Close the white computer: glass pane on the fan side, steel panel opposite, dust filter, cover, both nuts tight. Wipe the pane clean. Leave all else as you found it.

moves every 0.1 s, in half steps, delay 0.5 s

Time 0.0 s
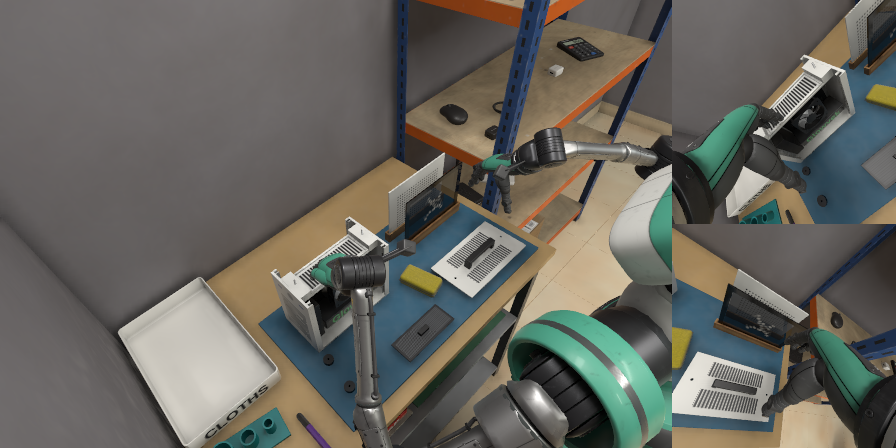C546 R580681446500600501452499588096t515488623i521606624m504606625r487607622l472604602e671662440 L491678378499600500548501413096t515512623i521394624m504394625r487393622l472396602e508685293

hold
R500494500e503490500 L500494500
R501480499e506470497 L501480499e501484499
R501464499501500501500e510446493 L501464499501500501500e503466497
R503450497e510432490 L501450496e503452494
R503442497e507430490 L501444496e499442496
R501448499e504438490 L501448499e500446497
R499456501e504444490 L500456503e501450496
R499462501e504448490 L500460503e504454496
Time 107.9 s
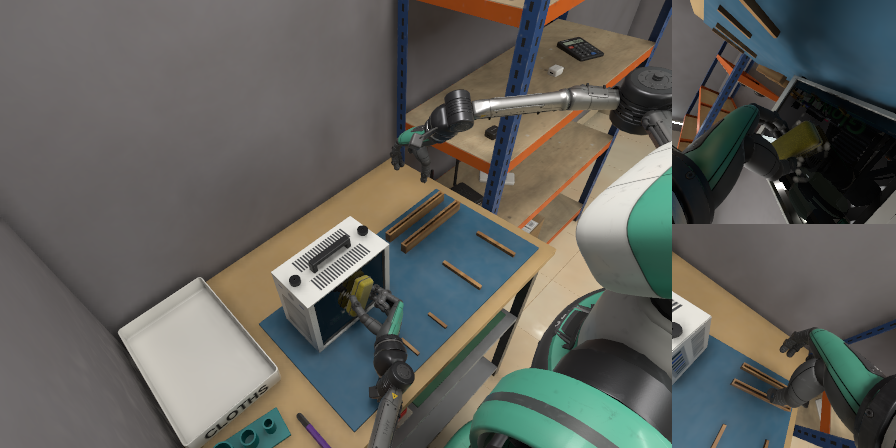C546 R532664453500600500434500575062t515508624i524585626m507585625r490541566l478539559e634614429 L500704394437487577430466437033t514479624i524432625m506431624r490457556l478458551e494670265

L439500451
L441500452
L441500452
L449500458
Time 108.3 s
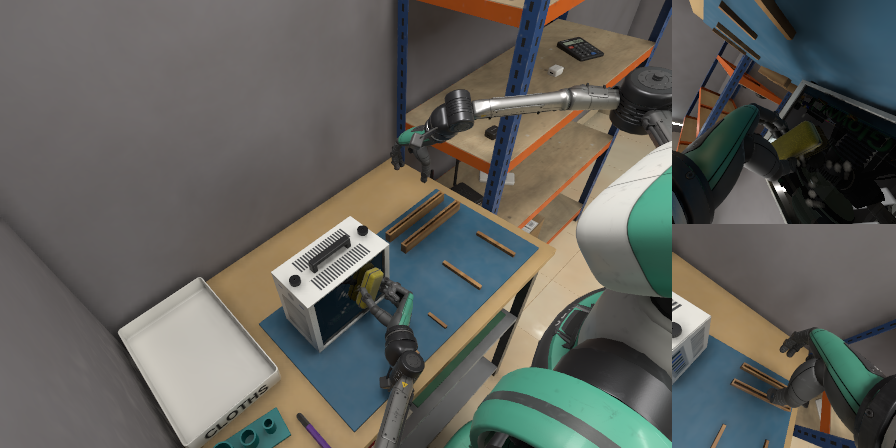C546 R532664454500600500434500575062t515508624i524585626m507585625r490541566l478539559e634614429 L505704398437487577430466437033t514480624i523432625m506431624r490457556l478458551e496672268

L483500489
L519500525
L543500545
L551498552
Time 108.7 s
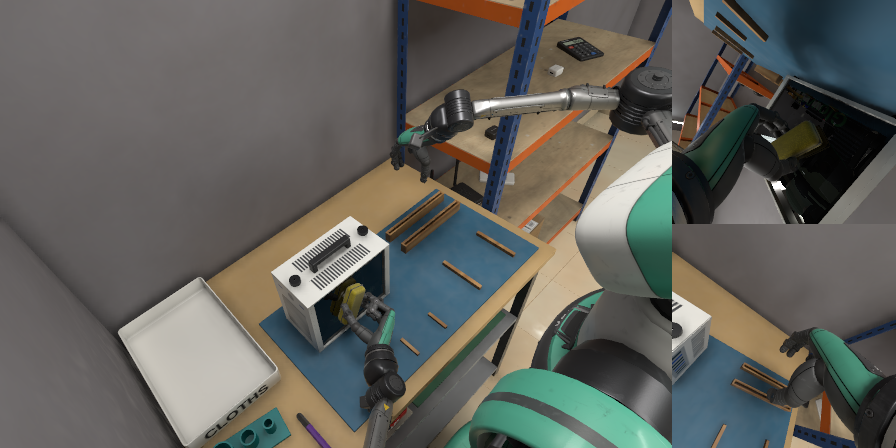C546 R532664453500600500434500575062t515508624i524585626m507585625r490541566l478539559e634614429 L493705387438487577430466438033t514479624i524432625m506430624r490457556l478458551e493667259

L552498554
L550498553
L550498553
L546500548
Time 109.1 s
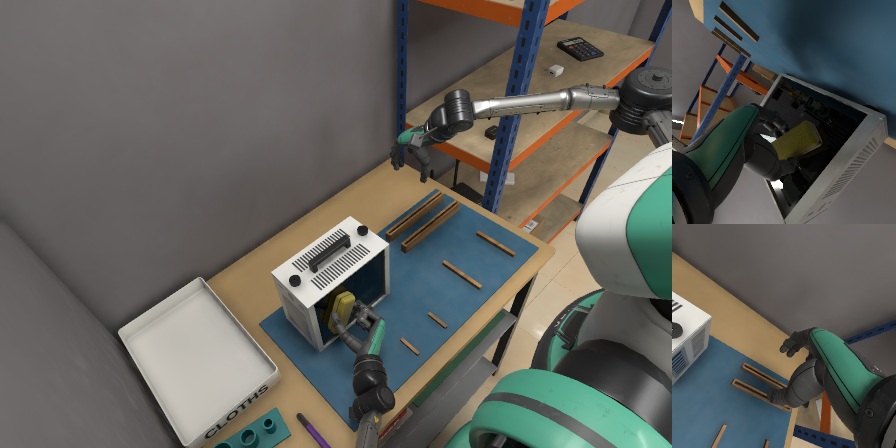C546 R532664453500600500434500575062t515508624i524585626m507585625r490541566l478539559e634614429 L489705384437487577430466437033t514479624i524432625m506430624r490457556l478458551e493665257

L529500535
hold
L498498506
Lt502482497i499506499
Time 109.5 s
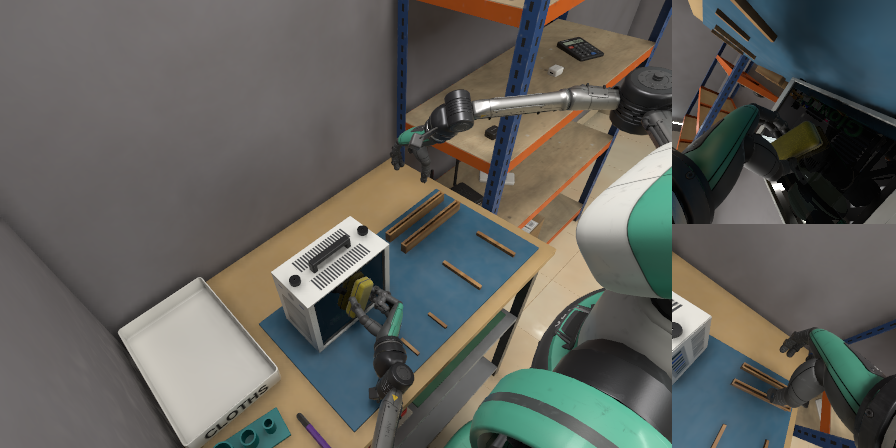C546 R532664453500600500434500575062t515508624i524585626m507585625r490541566l478539559e634614429 L499705392437487577430466437033t514480624i524432625m506431624r490457556l478458551e497672264

hold
L503500500
L514500488498498499500
L527500481496498495500
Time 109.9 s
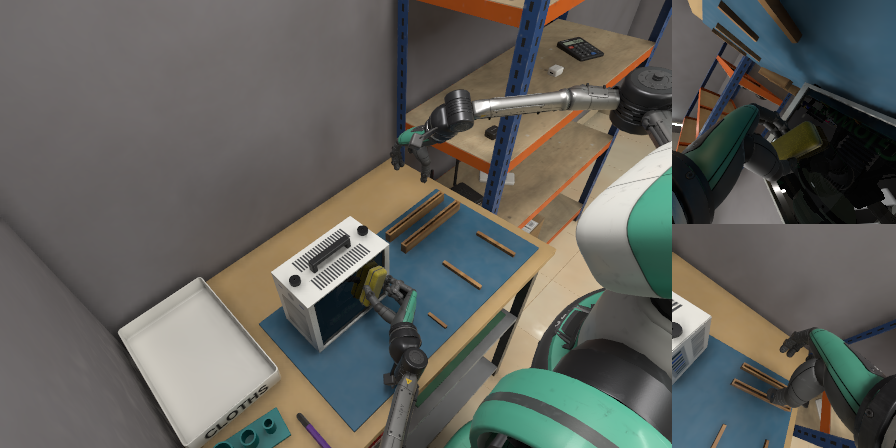C546 R532664453500600500434500575062t515508624i524585626m507585625r490541566l478539559e634614429 L507705400437487577430466437033t514480624i524432625m506431624r490457556l478458551e499676271

L539502485491494483500
L547502498486490472500
L556504512477484460500
L563508520472482451500
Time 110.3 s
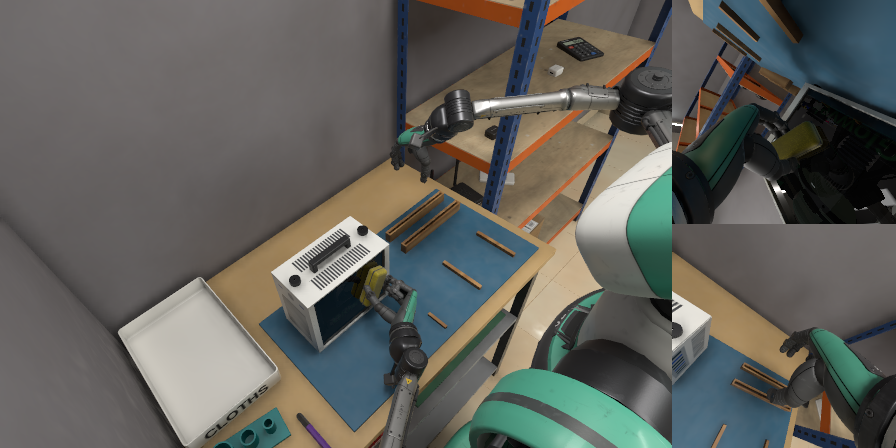C546 R532664453500600500434500575062t515508624i524585626m507585625r490541566l478539559e634614429 L507705400437487577430466437033t515480624i524432625m506430624r490457556l478458551e499676271

L566510525468482446500
L562512527470480444500
L554512531470480444500
L545514537468480443500
